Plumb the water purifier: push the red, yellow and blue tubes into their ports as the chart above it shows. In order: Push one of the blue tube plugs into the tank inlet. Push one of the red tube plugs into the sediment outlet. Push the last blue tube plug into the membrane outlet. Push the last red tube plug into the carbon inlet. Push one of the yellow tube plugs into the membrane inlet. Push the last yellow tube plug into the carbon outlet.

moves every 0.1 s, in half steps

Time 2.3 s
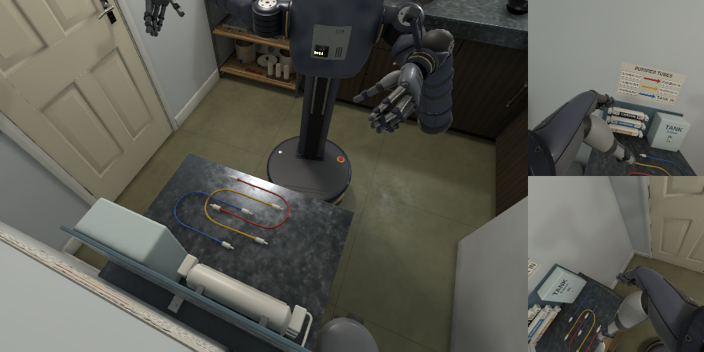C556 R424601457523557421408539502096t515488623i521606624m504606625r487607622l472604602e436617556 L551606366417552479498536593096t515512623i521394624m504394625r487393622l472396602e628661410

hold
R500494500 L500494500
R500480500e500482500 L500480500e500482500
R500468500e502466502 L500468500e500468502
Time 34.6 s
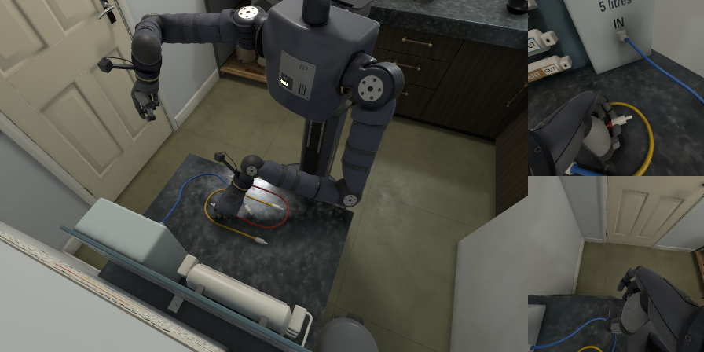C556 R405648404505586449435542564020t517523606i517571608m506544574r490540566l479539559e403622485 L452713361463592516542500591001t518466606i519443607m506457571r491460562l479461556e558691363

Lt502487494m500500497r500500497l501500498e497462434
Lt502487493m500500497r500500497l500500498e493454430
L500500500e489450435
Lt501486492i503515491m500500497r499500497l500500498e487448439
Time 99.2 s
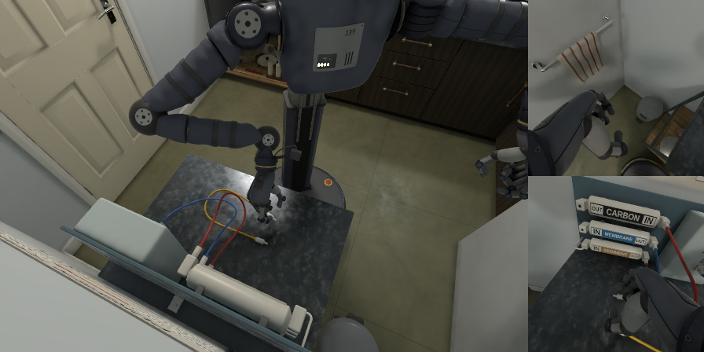C556 R501687344535590473441499420020t516522606i517571608m506544574r490540566l479539559e421625383 L622637336453588499442470575020t517477606i517429608m506456574r490460566l478461559e677597422

R477568546502512500500 L553538562489530493500
R479554536 L545540567487530493500
R482542527500502500500e497506510 L537540569484530495500
R485528517e496502506 L527540570480530495500
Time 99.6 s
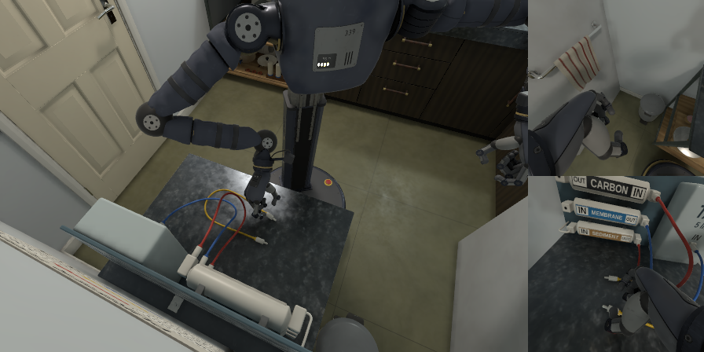C556 R496699352534590472436500423020t516522606i517571608m506544574r490540566l479539559e421630387 L633646351457590500460481589020t517477606i517429608m506456574r490460566l478461559e679594446

R491518511 L517536569477530494500
R494510506 L506530560477526494500
R496504502 L500524548478520496500
L495518534482516497500
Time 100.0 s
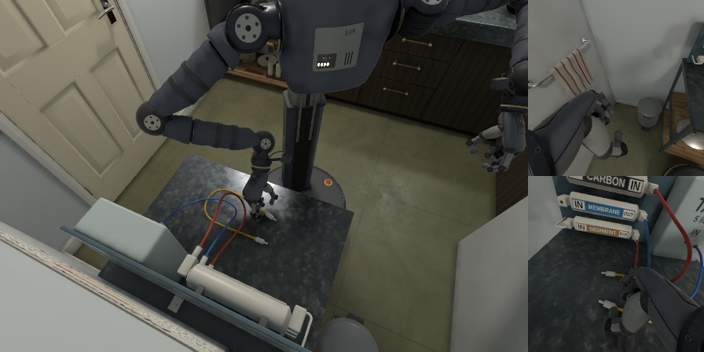C556 R495702354534590472436500423020t516522606i517571608m506544574r490540566l479539559e421630388 L635653364460591492478499597020t517477606i517429608m506456574r490460566l478461559e676587464

L494510525486512497500
L495506516490508499500
L497504510492504499500
L496504506
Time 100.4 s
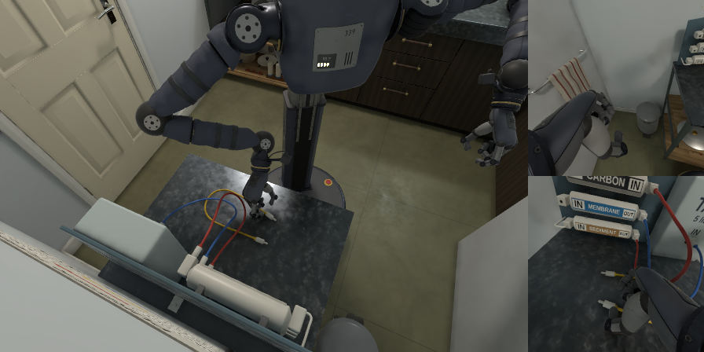C556 R495702354533590472436500423020t516522606i517571608m506544574r490540566l479539559e421630388 L634655368461591487484508598020t517477606i517429608m506456574r490460566l478461559e674585469

L498502504498502500500
hold
L500500500
hold
hold
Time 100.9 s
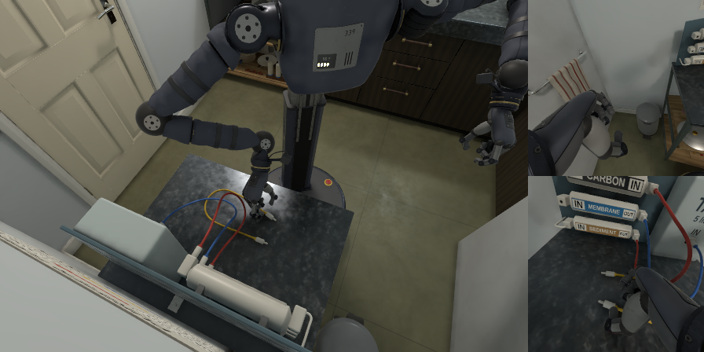C556 R495702354533590472436500423020t516522606i517571608m506544574r490540566l479539559e421630388 L634655368461591486485509598020t517477606i517429608m506456574r490460566l478461559e674585469

R498508500
R498518502
R498528502
R500534502502500502500
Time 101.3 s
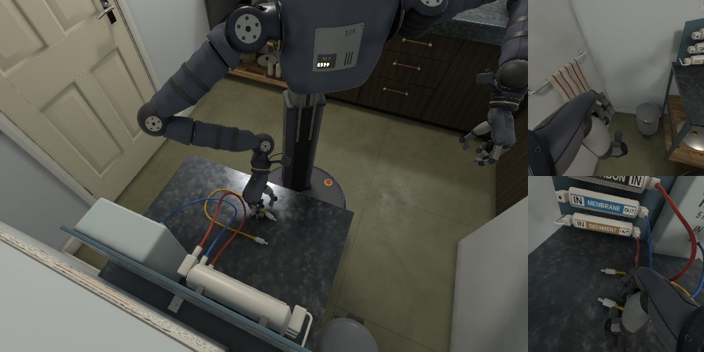C556 R494706354533590472436500423020t516522606i517571608m506544574r490540566l479539559e421632389 L634655368461591486485509598020t517477606i517429608m506456574r490460566l478461559e674585469

R502532500
R502526498
R502520498
R502516500
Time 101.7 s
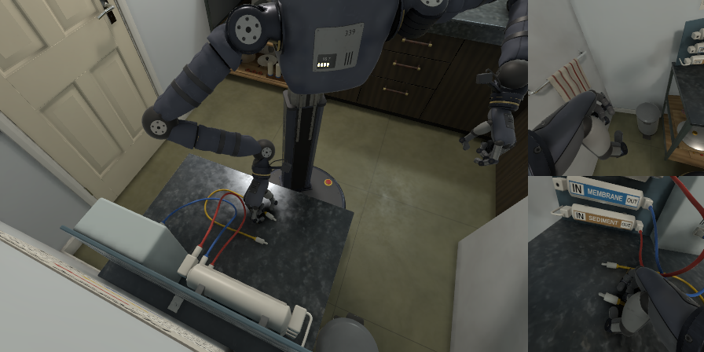C556 R495711354533590473436500423020t516522606i517571608m506544574r490540566l479539559e423635388 L634655368461591486485509598020t517477606i517429608m506456574r490460566l478461559e674585469

R502510500
hold
R500502500
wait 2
Rt501505500i501495500
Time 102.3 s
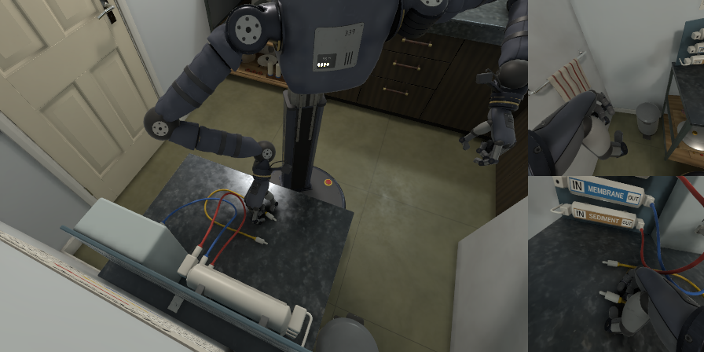C556 R495713354533590473436500423020t516522606i517571608m506544574r490540566l479539559e424635388 L634655368461591486485509598020t517477606i517429608m506456574r490460566l478461559e674585469

hold
Ri501495500
Ri500495500
Ri500495500
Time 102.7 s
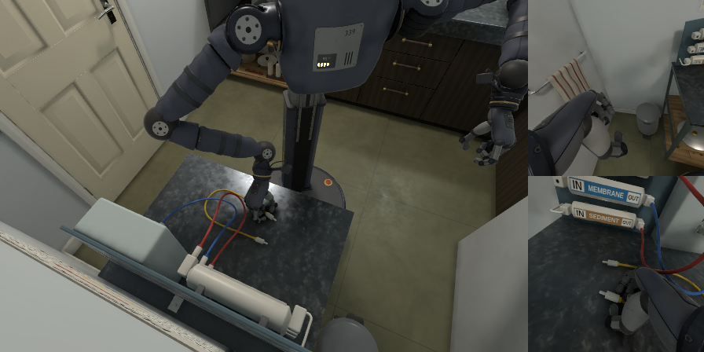C556 R495713354533590473436500423012t518527606i518564608m507544574r490540566l479539559e424636388 L634655368461591486485509598020t517477606i517429608m506456574r490460566l478461559e674585469

Rt500502500i500495500
Rt500503500i501495500
Rt500504500i501495500
Rt500504500i501495500
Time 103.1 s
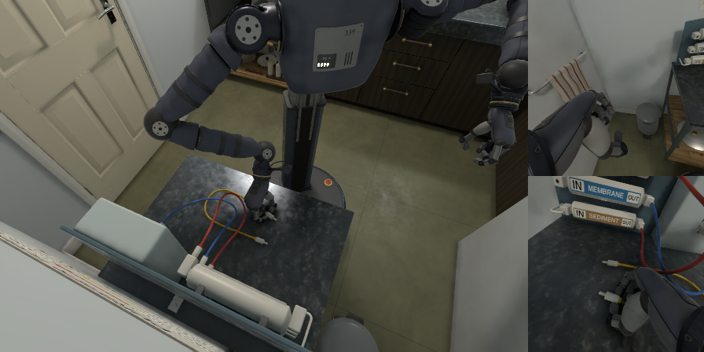C556 R495713354533590473436500423006t518530606i519559608m507544574r490540566l479539559e424636388 L634655368461591486485509598020t517477606i517429608m506456574r490460566l478461559e674585469

Rt500504500i500495500
Rt500504498i500495497r500500499
Rt502516492i503485490m500500497r500500498l500500498
Rt504526484i506477481r500500497l501500497
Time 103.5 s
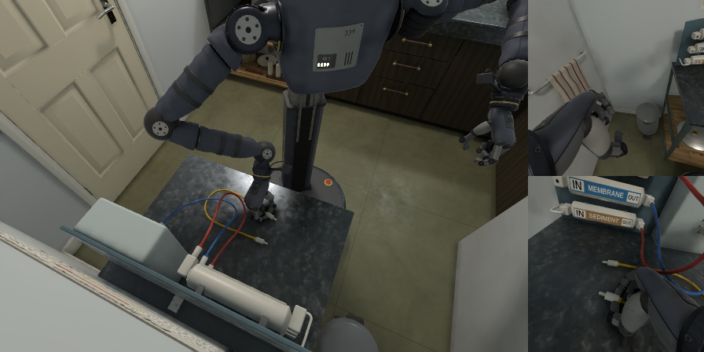C556 R495713354533591473436500423002t518533606i519557607m507544573r490540565l478539558e424636388 L634655368461591486485509598020t517477606i517429608m506456574r490460566l478461559e674585469

Rt503522486i505479484m500500497r500500497
R502496500t502519489i504481488m500500497r500500497l501501497
R504490500t501515492i503484491m500500497r500500497
R512482497t501513494i503486493m500500497r500500497l500500498e505496490
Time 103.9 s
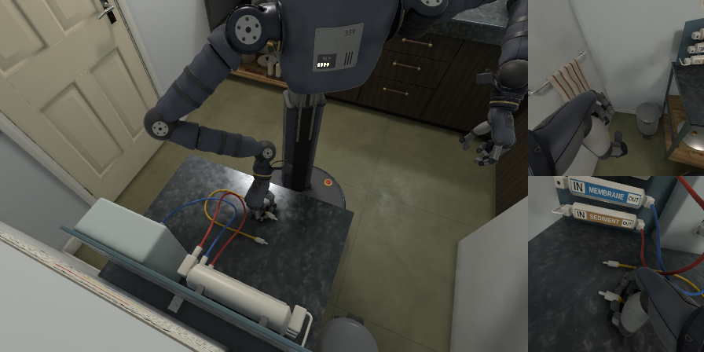C556 R496712354533590473436500423001t518534606i519557608m507544569r490540561l479540555e424635388 L634655368461591486485509598020t517477606i517429608m506456574r490460566l478461559e674585469

R522478496i503485491m500500497r500500497l500500498e511502485 Le500508504
R542476495e523516480
R562472495t501513493m500500497r500501497l500501498e540528473
R581470490e560538466
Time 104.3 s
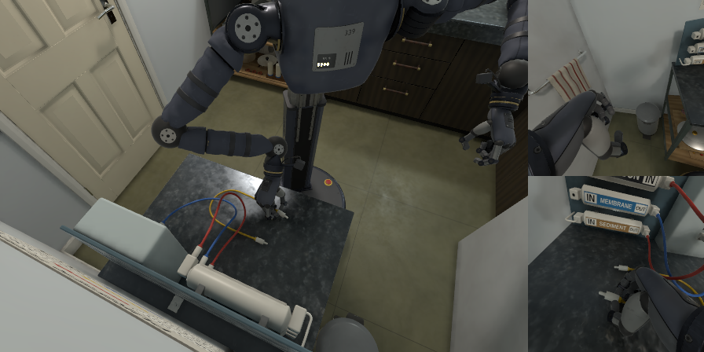C556 R506706352533590473436500423002t518534606i518557608m507544566r490540558l479540553e429638384 L634655368461591486485509598020t517477606i517429608m506456574r490460566l478461559e674586470

R601470487m500500497l500501498e581548460
R611470484e597550457
R613472482500502500500m500501498r499501499l500501499e605544458
R613474478502506498500e612538466
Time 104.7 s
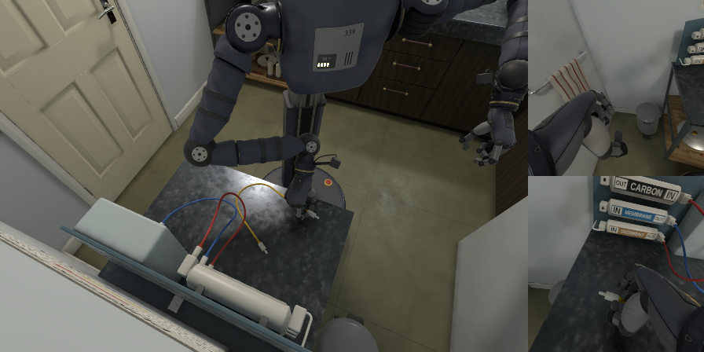C556 R531700348533590472435500424002t518534606i518557608m507544563r490541557l478541551e449649374 L634655368461591486485508598020t517477606i517429608m506456574r490460566l478461559e674586470

R613474476504512498500e618532471
R608476474506520496500r500502499e625524479
R604476468508526495500e625516487
R598476465510532493500t502516491i504482488e622510495
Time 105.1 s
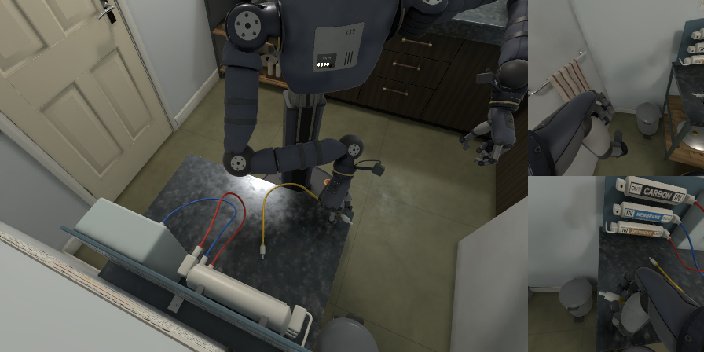C556 R554694341531591472423506436002t518534606i518557608m507545563r490543556l478542551e476654369 L634655368461591486485509598020t517477606i517429608m506456574r490460566l478461559e674585470

R587476461509538491500t502519489i504480486e616502499
R573476457509542489500t503522486i506478483e606494502
R559478452509546485500t503524484i506476481e592482499
R540480447509548485500t504527481i506474478e571468487
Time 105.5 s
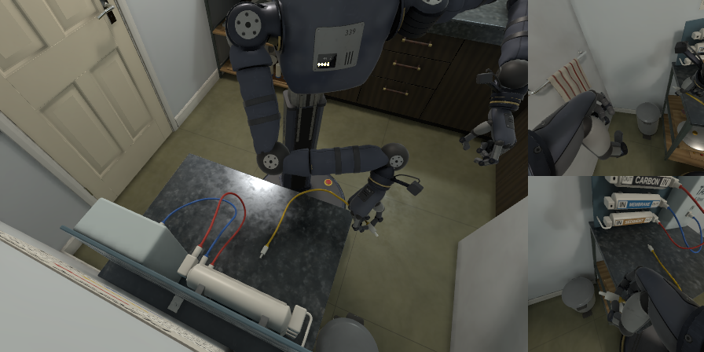C556 R570690331529590469408518466002t517534606i518557608m507545563r490543556l478542551e500653369 L634655368461591486485509598020t517477606i517429608m506456574r490460566l478461559e674585470

R520480444509550483500t504528480i507473477e550460474
R498482442507550483500e524460468
R477484437505548484500t504526482i507474479e501462466
R457484435503546484500t503523484i506476481m500501499e484476473
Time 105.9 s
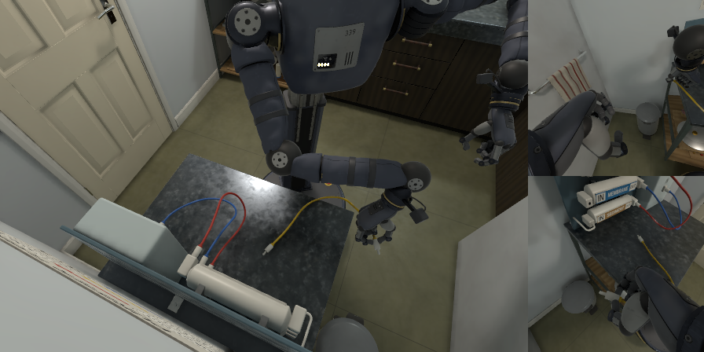C556 R568686317527589462405530503001t518535606i518557608m507545563r490543556l478542551e507644363 L634655368461591486485509598020t517477606i517429608m506456574r490460566l478461559e674586470

R439486436501542484500t503519488i505479485m500501498r500501498l500501499e473500492
R423488437499536486500t502515491i504482488e464514501
R411490440499530490500t502513492i504484490e452512500
R404492443499524492500t501512493i503485491r499500500
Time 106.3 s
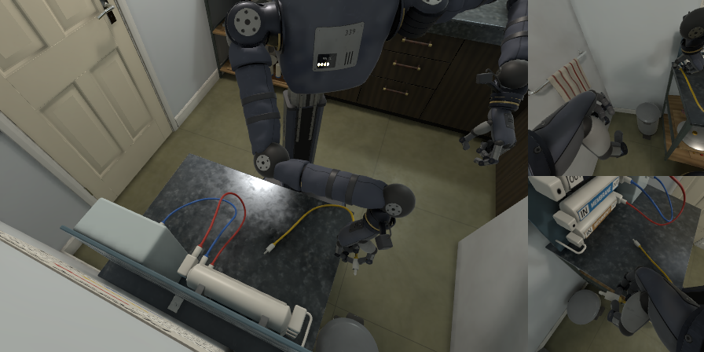C556 R550683303524586455412539528002t518534606i518557608m507546561r490544554l478543550e499645361 L634655368461591486485509598020t517477606i517429608m506456574r490460566l478461559e674585470

R398496445498520494500m500500501
R402498451498514496500r500500501l500499501
R415496460500508496500
R432498469500504498500
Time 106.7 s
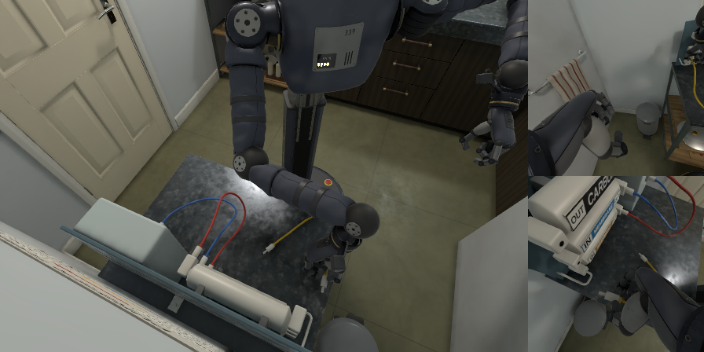C556 R529682293523585453417543536002t518534606i519557608m507546562r490543555l478542551e485646360 L634655368461591486485509598020t517477606i517429608m506456574r490460566l478461559e674585470

R446500476498502500500e462494495
R461500485
R473498490500502500500
R483498493
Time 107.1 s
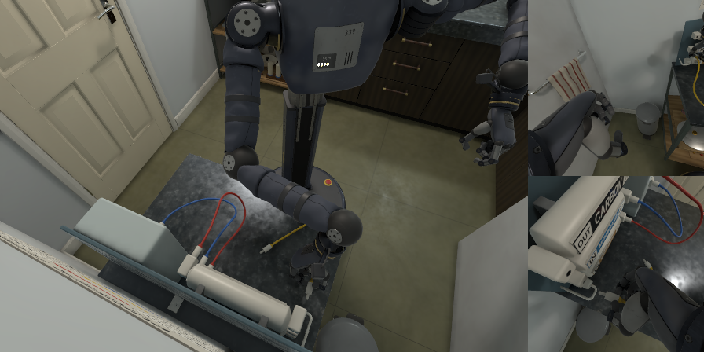C556 R522682290523585452417543536002t518534606i519557608m507546562r490543555l478542551e479645360 L634655368461591486485509598020t517477606i517429608m506456574r490460566l478461559e674586470

R490500495
R496500498
hold
hold
R498500496502502500500
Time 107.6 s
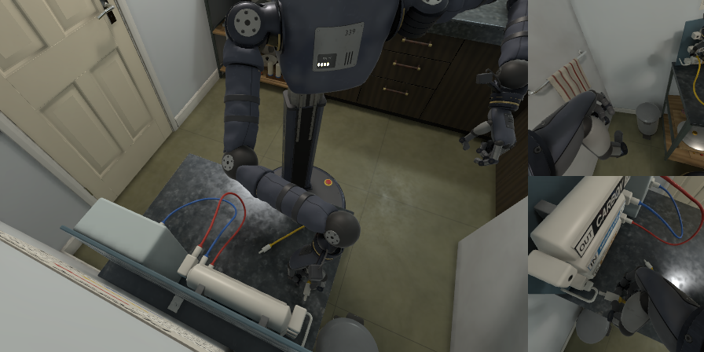C556 R521682290522585452417543536002t518534606i519557608m507546562r490543555l478542551e478645360 L634655368461591486485509598020t517477606i517429608m506456574r490460566l478461559e674586470

R495500490502504500500
R493498484504506498500
R489498483506508498500
R489500483506508498500
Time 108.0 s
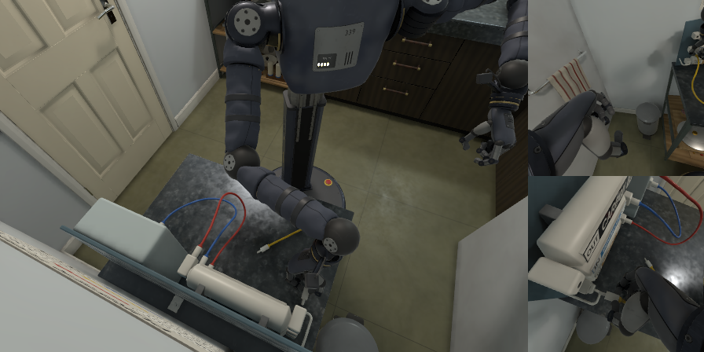C556 R519682287521586453419542541002t518534606i519557608m507546562r490543555l478542551e480643358 L634655368461591486485509598020t517477606i517429608m506456574r490460566l478461559e674586470

R491500483
R493498484500502500500
R493500488500502500500
R495500488
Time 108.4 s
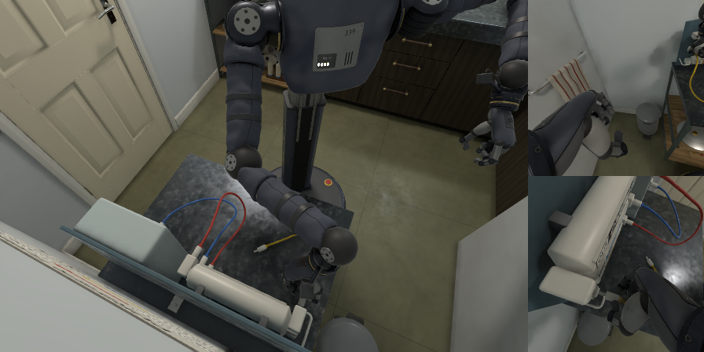C556 R517682284520586454421542544002t518534606i519557608m507546562r490543555l478542551e481641357 L634655368461591486485509598020t517477606i517429608m506456574r490460566l478461559e674586470

R495500488
R495500490502504500500
R495500490502508500500
R495500490504508498500t503516491i503482488l501500500
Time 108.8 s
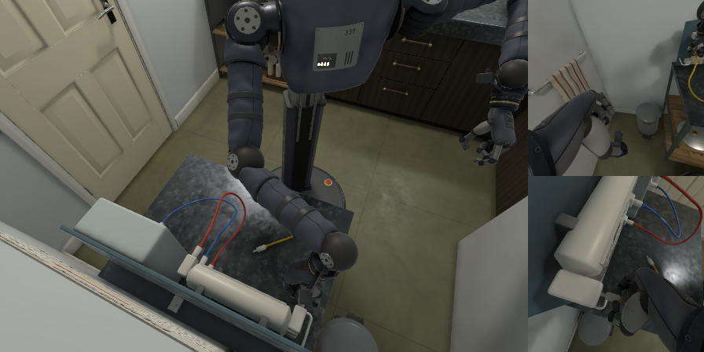C556 R517682282519587454422542547002t516534606i519557608m507546562r490543555l478542551e483639356 L634655368461591486485509598020t517477606i517429608m506456574r490460566l478461559e674586470

R493500488504506498500t504519489i504480485
R493500490502504500500t505521487i505477483
Rt506524484i506476480
Rt507526482i507474479
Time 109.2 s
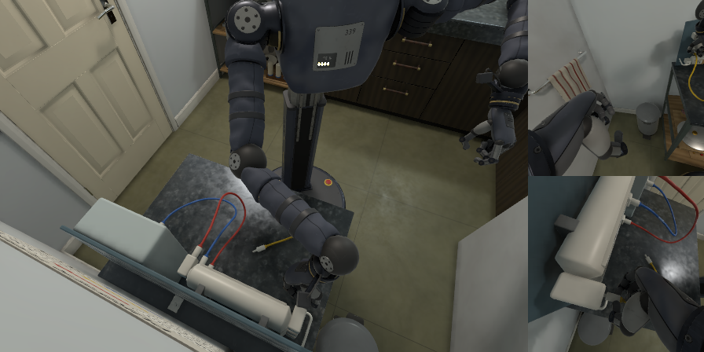C556 R517682281519588455424542550002t515534606i519557608m507546562r490544556l478542551e484638355 L634655369461591486485509598020t517477606i517429608m506456574r490460566l478461559e674586470

Rt507527480i507473477
R493500492500502500500i507473478
R493500486502506498500t507527481
R491500483504510498500
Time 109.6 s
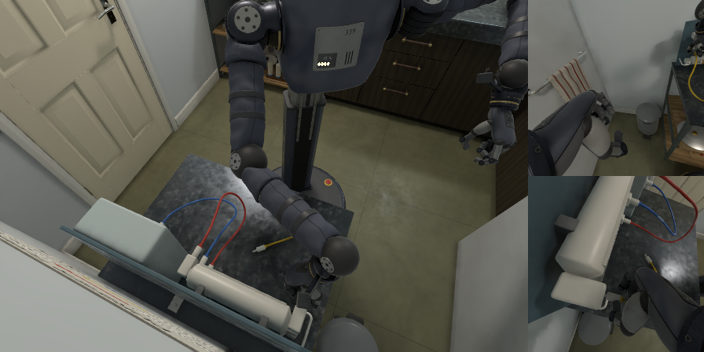C556 R517682281518588455425542551001t515535606i518557607m507546562r490544556l478542551e485638354 L634655369461591486485509598020t517477606i517429608m506456574r490460566l478461559e674586470

R490500479506514498500
R490500479506514498500
R488498477506514498500
R488498473504512498500
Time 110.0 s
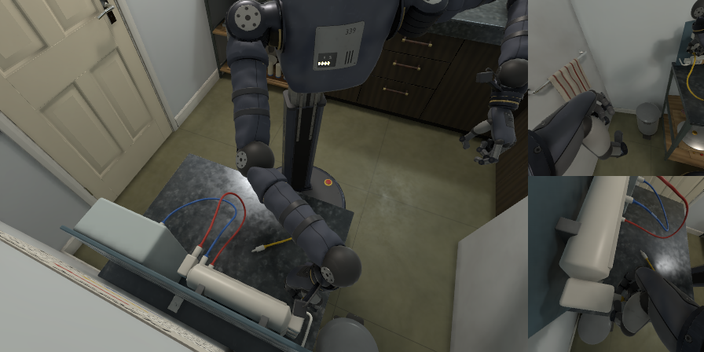C556 R517682280516589458431540560001t514536605i518558608m507546562r490544556l478542551e489634352 L634655369461591486485509598020t517477606i517429608m506456574r490460566l478461559e674586470

R488498469502508498500
R486498469
R486498467
R486498467t510523483
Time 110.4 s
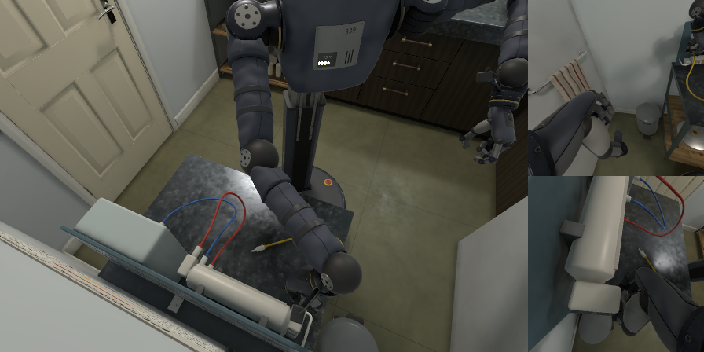C556 R516682277515590458434540563000t512538604i518560608m507546562r490544556l478542551e491631351 L634655369461591486485509598020t517477606i517429608m506456574r490460566l478461559e674586470

hold
R493494486498498500500
R493496492496492502500
R494496498494486502500
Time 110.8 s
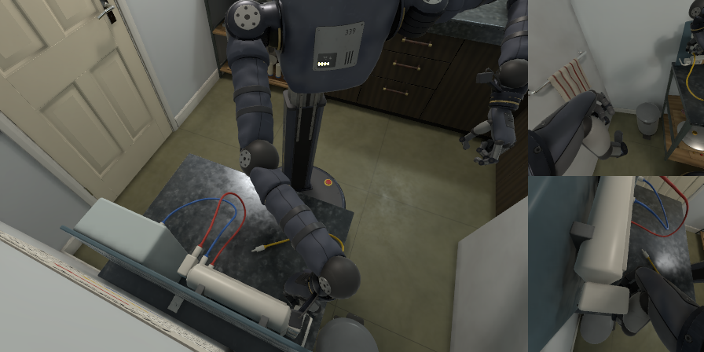C556 R515682276515589458432541561000t513538604i518560608m507546562r490544556l478542551e491631351 L634655369461591486485509598020t517477606i517429608m506456574r490460566l478461559e674586470

R492498503492482503500
R492500507492482505500
hold
R496498504498496500500
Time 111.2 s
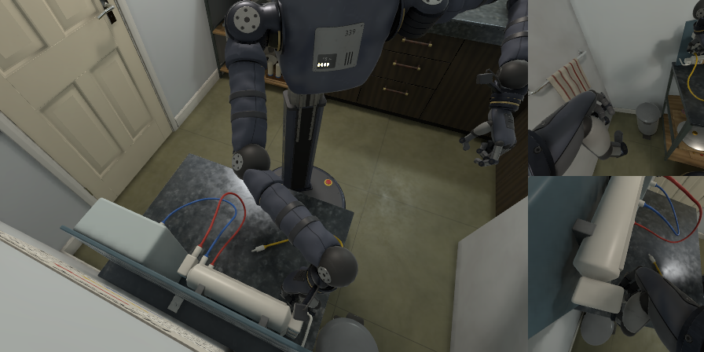C556 R515683277518588456425542551000t514537604i518559608m507546562r490544556l478542551e486636353 L634655368461591486485509598020t517477606i517429608m506456574r490460566l478461559e674586470

R496498502
R496498502500500500500
hold
hold
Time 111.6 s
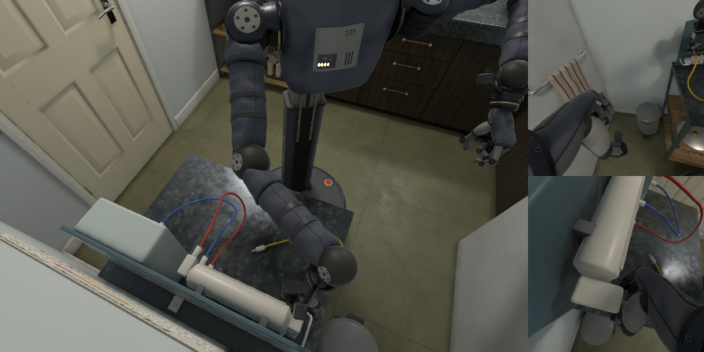C556 R515683277519588455425542551000t514537604i518559608m507546562r490544556l478542551e486636353 L634655368461591486485508598020t517477606i517429608m506456574r490460566l478461559e674586470

R500498502
hold
R498498502
hold
Rt506522485i506474482
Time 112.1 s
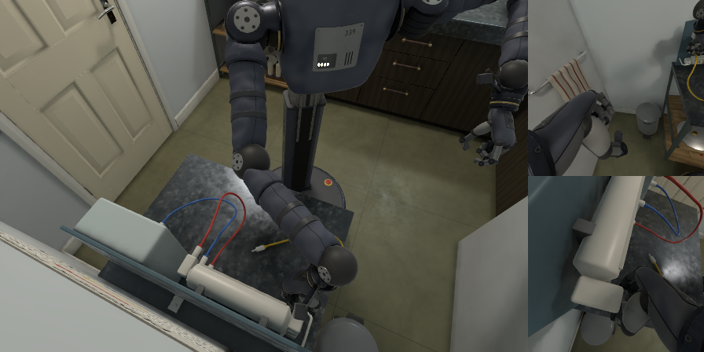C556 R515683277519588455425542551000t514537604i518559608m507546562r490544556l478542551e486636353 L634655368461591486485509598020t517477606i517429608m506456574r490460566l478461559e674586470

Rt502510495i502488494
Rt500499500i500499500
Rt501498500i500502500
Rt501497499i500503499
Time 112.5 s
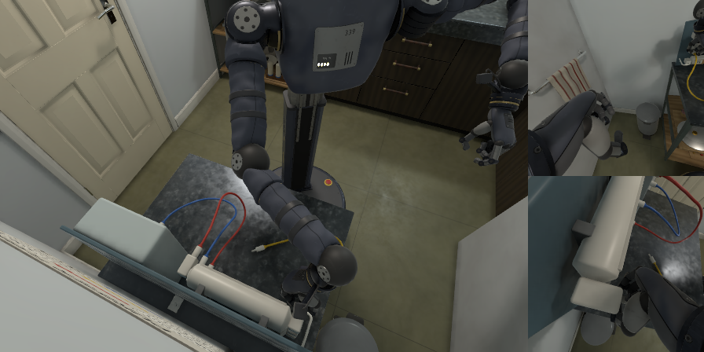C556 R515682277518588455425542551003t513535605i518560609m507546562r490544556l478542551e486636353 L634655368461591486485509598020t517477606i517429608m506456574r490460566l478461559e674586470

Rt501496499i500503499
Rt501492501i499507499m500499504r500498504l500499503
Rt502493502i499506500m500499506
Rt502496502i499503500r500498507l501498506
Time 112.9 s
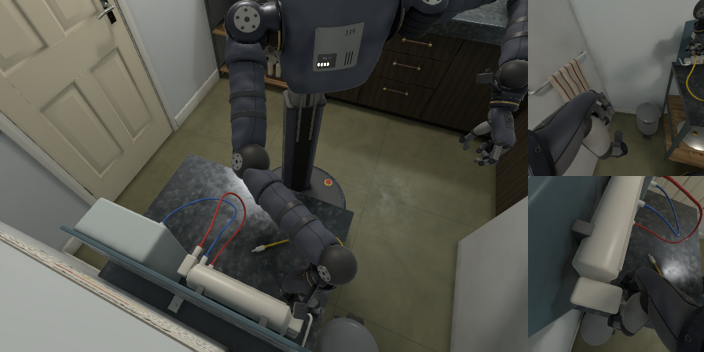C556 R515682277518588455425542551013t515528606i517567608m507545565r490542558l478541553e486636353 L634655368461591486485509598020t517477606i517429608m506456574r490460566l478461559e674586470

Rt502499501m500500506r500500504l500499504
Rm500500505r500500504l500500503
R503500508498494502500t501500500m500499505r500500502l500500502
R503500518494488502500m500499504r500500502
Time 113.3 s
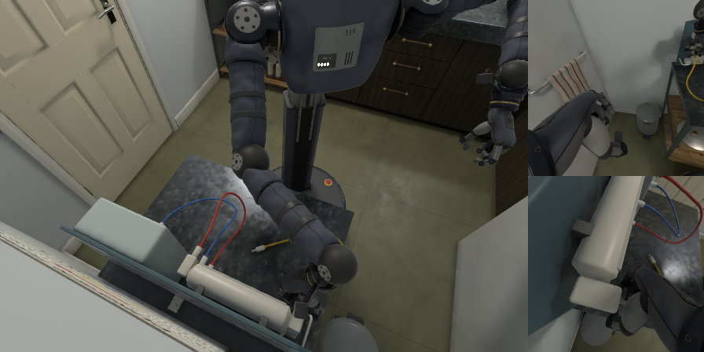C556 R515682278519587455424542549014t516527607i517567608m507544572r490541563l478540557e485637354 L634655368461591486485509598020t517477606i517429608m506456574r490460566l478461559e674586470

R506500524490484505500r500500502
R508500523490484505500l501500501
R505500518494488502500r500499501
R503500510498492502500r500499501
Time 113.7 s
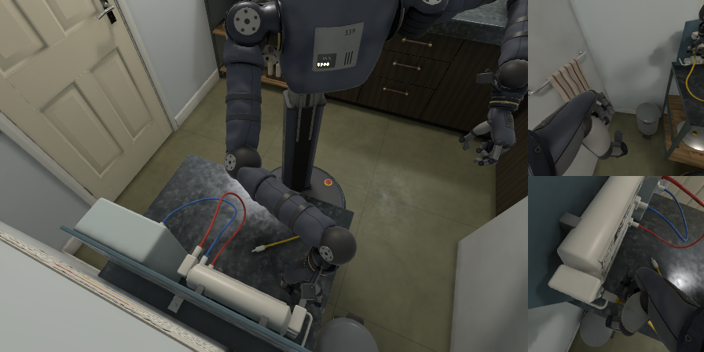C556 R517682282521585452418542538013t517527607i517567608m507543574r490541565l479540559e480642357 L634655368461591486485509598020t517477606i517429608m506456574r490460566l478461559e674586470

R502502504l500499501
hold
hold
hold
Rt501505500i501495500
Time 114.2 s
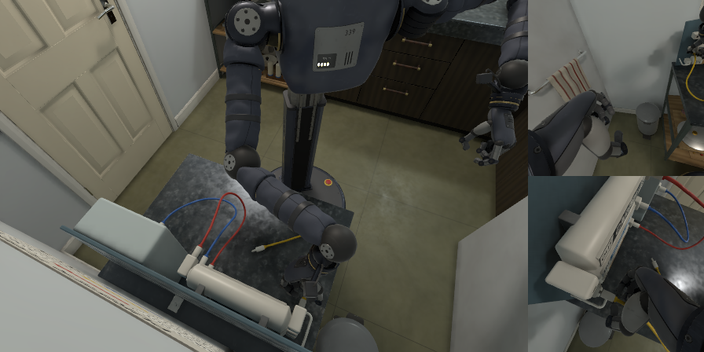C556 R517682283522585452417542537013t517527607i517567608m507543574r490540566l479539560e480642358 L634655368461591486485509598020t517477606i517429608m506456574r490460566l478461559e674586470

hold
Ri501495500
Ri500495500
Rt500501500i500495500
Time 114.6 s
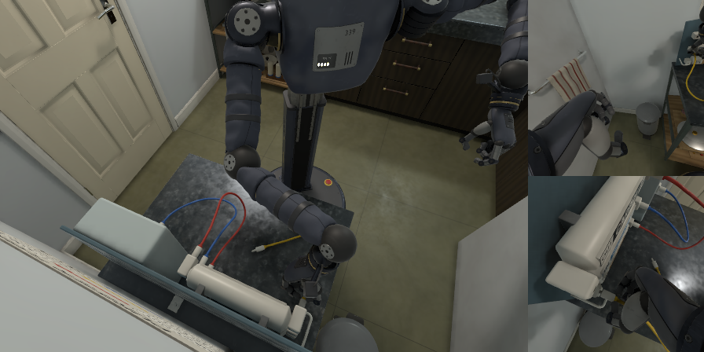C556 R517682283522585452417542537005t518532607i518560608m507543574r490540566l479539560e480642358 L634655368461591486485509598020t517477606i517429608m506456574r490460566l478461559e674586470

Rt500501500i501495500
Rt500503500i501495500
Rt500504500i501495500
Rt500502499i500497499
Rt501510494i502490493m500500498r500500498l500501498
Rt502518488i504483487m500500497r500500497l501500497
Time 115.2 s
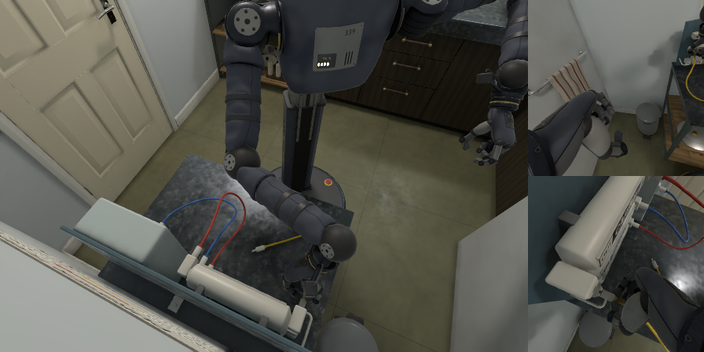C556 R517682283522585452417542537001t518533607i519556609m507543574r490540566l478539559e480642358 L634655368461591486485509598020t517477606i517429608m506456574r490460566l478461559e674586470

Rt502517489i503484488l501501497
R498498496t501515491i502486490m500500497r500500497l501501497
R495500492t502514492m500500497r500500497
R495498486500504498500t502516490i503484488m500500497l500500498
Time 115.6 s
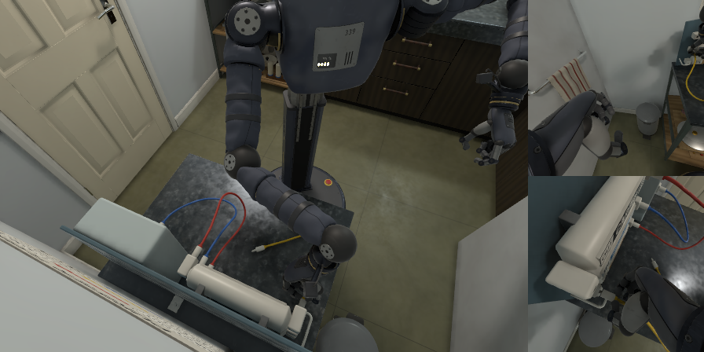C556 R517683283522585453417541537001t517534606i519556609m507544570r490540562l479540555e480642358 L634655368461591486485509598020t517477606i517429608m506456574r490460566l478461559e674586470

R492498479502510498500t503519488i504481486m500500497r500500497l500500498
R490498475504514498500t504522486i504479483m500500497l500500498
R488498471506514498500t505524483i505477481m500500497r500501497l500501498
R486498467506514498500t506528479i507473478m500500497l500501498
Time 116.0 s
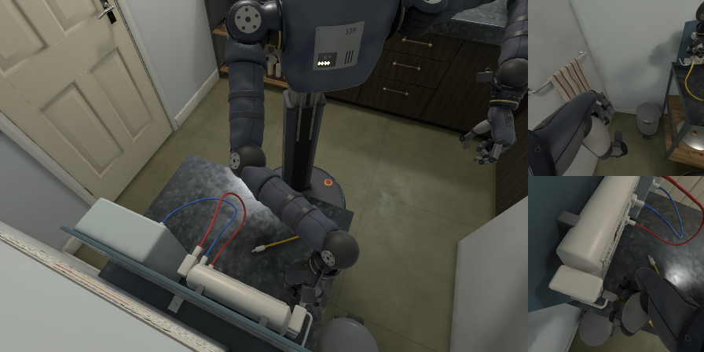C556 R517682281519587454421542545000t515535606i519556608m507544566r490540559l479540553e484640356 L634655369461591486485509598020t517477606i517429608m506456574r490460566l478461559e674586470

R483498465504514498500t507529478i507473477m500500497r500501498
R483498463502512498500t509528479m500501498
R483498463502508500500m500501498r499501499l500501499
R483500465500506500500
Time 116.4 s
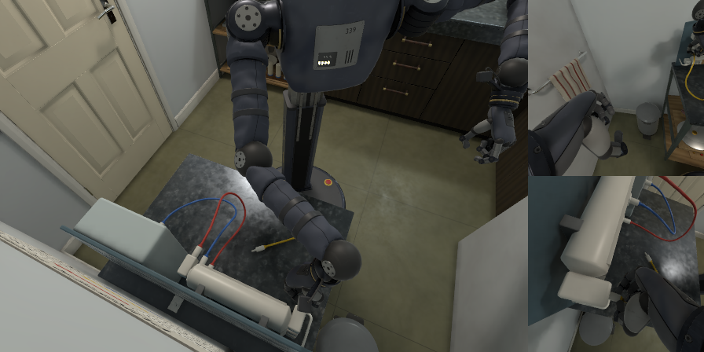C556 R517682280517588456425541553000t509539604i518559607m507544563r490541557l478541552e488636354 L634655370461591486485509598020t517477606i517429608m506456574r490460566l478461559e674586470

R481500465
Rt513524482r500501499
hold
R486500477498496500500
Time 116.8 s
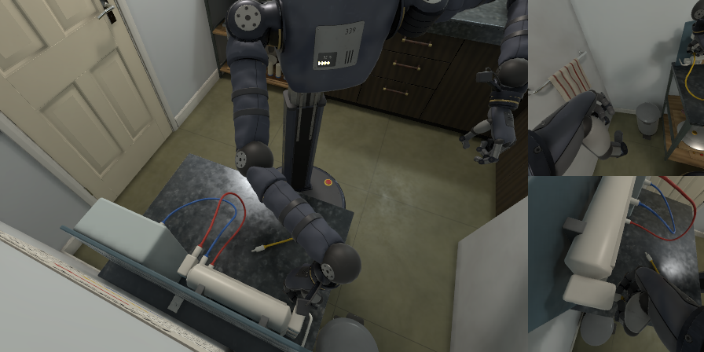C556 R516682279516588455426541554000t508539603i518559607m507545563r490542556l478542551e488636353 L634655369461591486485509598020t517477606i517429608m506456574r490460566l478461559e674586470

R491500489496488502500
R494500500492482505500
R497502508490478505500
R499502514492480503500
